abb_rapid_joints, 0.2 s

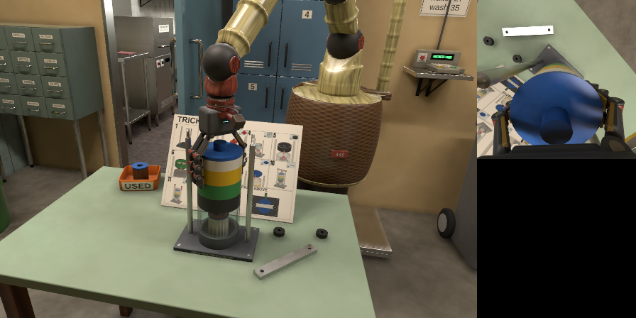R joints 36 37 28 69 0 46 107, 588 -404 198, 0 0 -100, 60 -80 0, 110. Torso joints 305. Camera 1337 -331 572, -92 -3 -40, -5 100 4
MoveAbsJ [35.9,36.8,27.9,68.7,-0.4,46.4,107.4], vmax, fine, tool0;
g_MoveTo 109.9;
Set_torso [305.4];

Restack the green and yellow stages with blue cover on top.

g_MoveTo 132.0;
